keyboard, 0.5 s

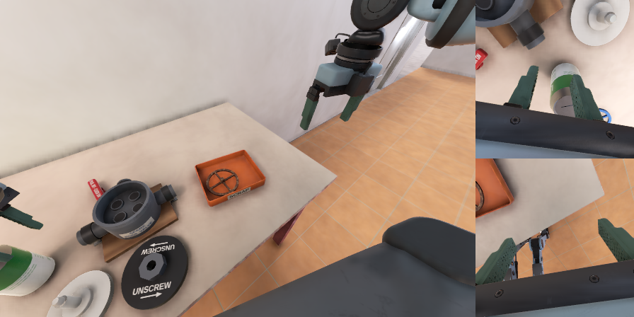R 217 213 340, 0 100 0, 95 0 31, 110. L -404 311 95, 0 100 0, -13 0 -99, 44. Base. Camera 463, 0 72 70, 100 0 0

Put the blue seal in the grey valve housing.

L> a99 f1 s66
